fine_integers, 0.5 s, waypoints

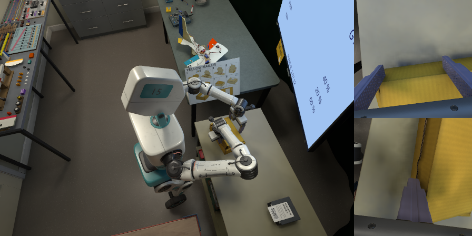R 395 -108 88, 14 0 -99, 99 -3 14, 0. L 560 -40 60, 6 0 -100, -3 -100 0, 111. Base. Camera -8 -513 1303, 16 49 -86, 91 -41 -7
39460,-10821,8753,21816,21187,1439,0,56042,-3967,6026,-31375,420,-875,11147,0,0,0

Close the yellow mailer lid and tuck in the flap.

38612,-10934,11667,21822,21156,1457,0,55956,-4027,6031,-31381,633,-841,11157,-5,-8,0
